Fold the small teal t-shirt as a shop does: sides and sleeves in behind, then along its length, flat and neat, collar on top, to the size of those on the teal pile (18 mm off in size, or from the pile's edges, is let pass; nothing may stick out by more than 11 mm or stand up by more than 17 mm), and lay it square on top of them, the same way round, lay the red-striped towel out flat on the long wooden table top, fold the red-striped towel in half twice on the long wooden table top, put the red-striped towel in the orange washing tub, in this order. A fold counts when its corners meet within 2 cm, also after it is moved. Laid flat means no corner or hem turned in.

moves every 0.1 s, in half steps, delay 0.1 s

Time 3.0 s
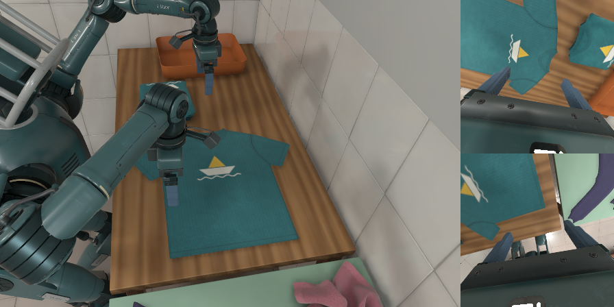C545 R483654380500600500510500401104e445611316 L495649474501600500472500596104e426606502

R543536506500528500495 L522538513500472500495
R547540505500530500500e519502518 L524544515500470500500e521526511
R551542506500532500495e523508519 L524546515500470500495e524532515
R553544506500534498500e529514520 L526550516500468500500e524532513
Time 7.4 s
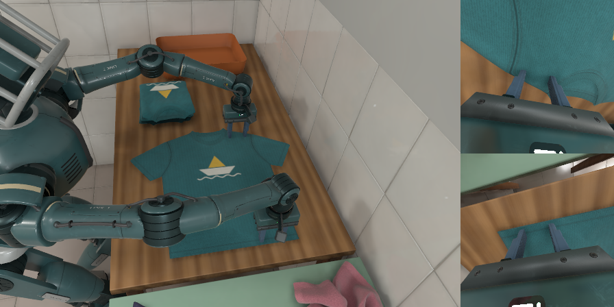C545 R546718387500600501402500481046e481650353 L526717494500600500402500481046e452650502

R500508500
R500510500
L500510500
hold
L500508500
R500508500500500502494 L500508500500500500494
R500510500
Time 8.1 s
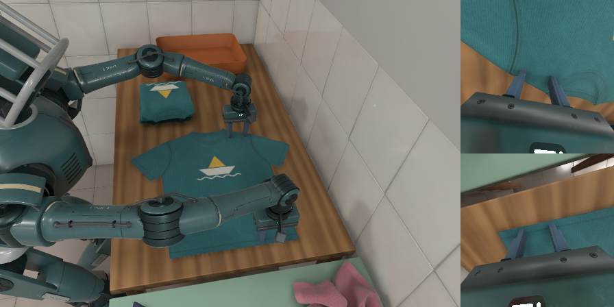C545 R547719387500600501402501481046e481650353 L526717494501600500402501481046e452651502

R500510500500500500494
hold
R500508500
hold
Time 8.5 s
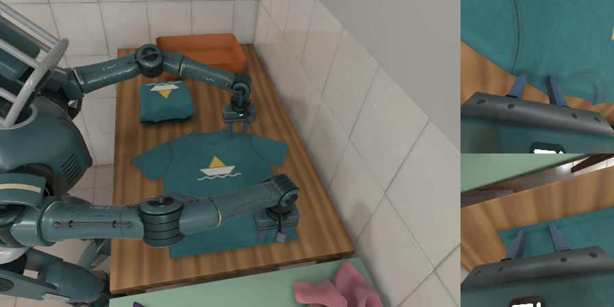C545 R546719387500600501402500481043e481650353 L526717494501600500402501481040e452650503

R500510500500500500494 L500508500500500502494
hold
R500508500 L500510500
hold
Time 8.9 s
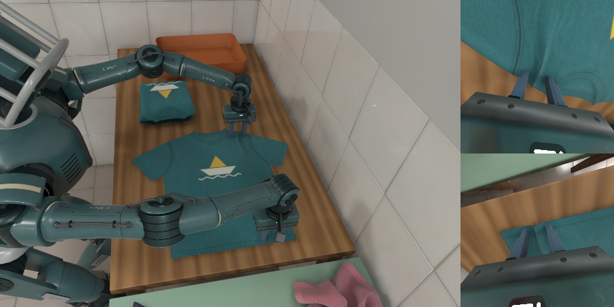C545 R546719387500600501402500481034e481650353 L525717494500600500402500481034e452651502

R502508500500500500494 L500508502500500500493
hold
R502510500
hold
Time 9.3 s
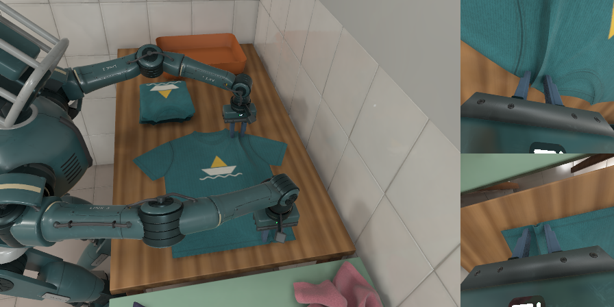C545 R546719387500600501402500481028e481650353 L525717494501600500402501481028e452650502

R500510500500500500494 L500510502500500502495
hold
R502508500 L500508500
L500508500500500500500
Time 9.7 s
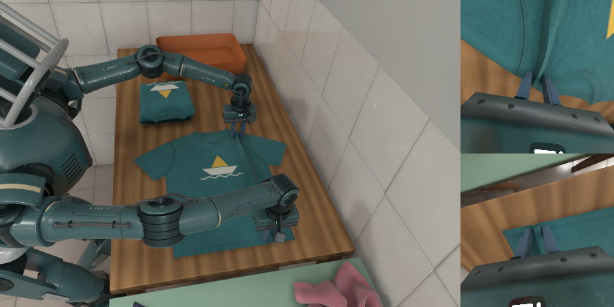C545 R546719387501600501402501481023e481650353 L526717494500600500402500481023e452651502

R500510500500500502494 L500510500500500500494
hold
L500508500
hold
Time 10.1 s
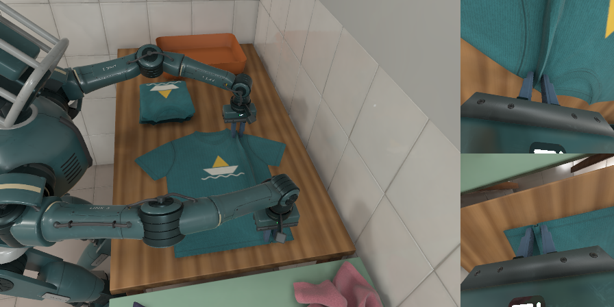C545 R546719387500600501402500481017e481651353 L525717494501600500402501481017e452651502

R500508500498500500494 L500508502500500500494
hold
R500510500
hold
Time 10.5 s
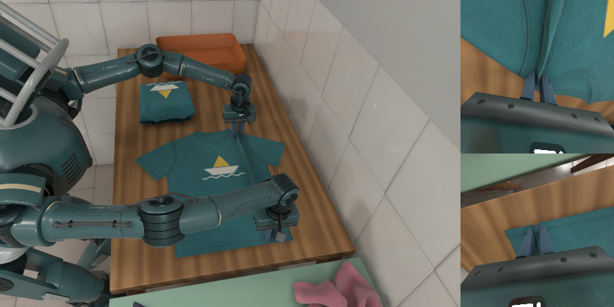C545 R546719387500600500402500481012e481650353 L525717494501600500402501481012e452650503

R500510500500500500496 L500510500500500502496
hold
L500508500
hold
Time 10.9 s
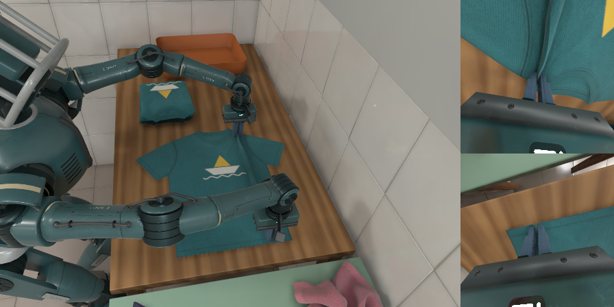C545 R546719387501600500402501482006e481650353 L525717494501600500402501481006e452651502

R500508500 L500510500500500500495
hold
hold
R502510500 L500508500
hold
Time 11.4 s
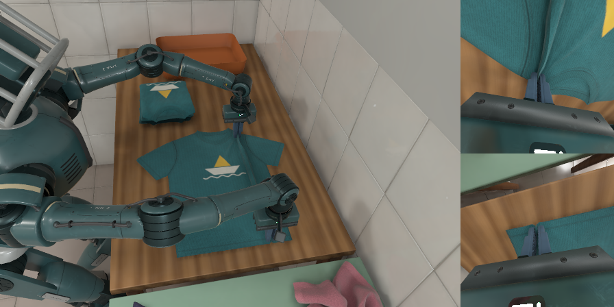C545 R546719387501600500402501482006e481650353 L526717494501600500402501481004e452650503

hold
L500510500
R500508500
hold
R500510500500500502495
hold
L500508500
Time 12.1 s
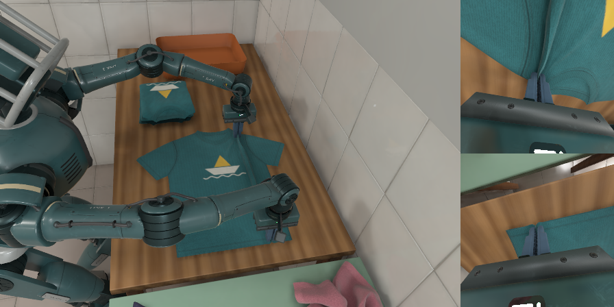C545 R546719387500600500402500482003e481650353 L526717494501600500402501481004e452650503

hold
hold
L500510500
R500508500
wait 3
R500498500500498498500 L500498500
R500486498 L498486500500500498500
R500472498501500496500 L498472500501500496500
R498460499501500496500 L498462500501500496500
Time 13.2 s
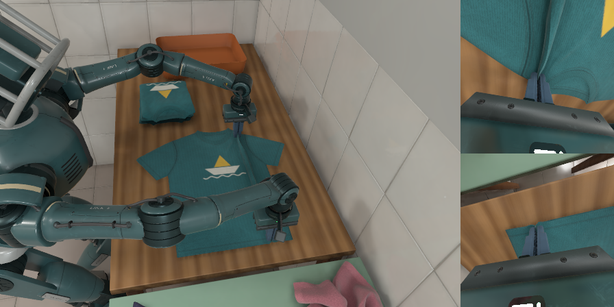C545 R546718387501600500402501481003e480649352 L525716494501600500402501481004e451649503

R498456499501500494500 L500456500501500496500
R500454498501500494500 L499454502501500494500
R498450500503500493500 L498450500503500493500
R498450500503500493500 L498450500503500493500
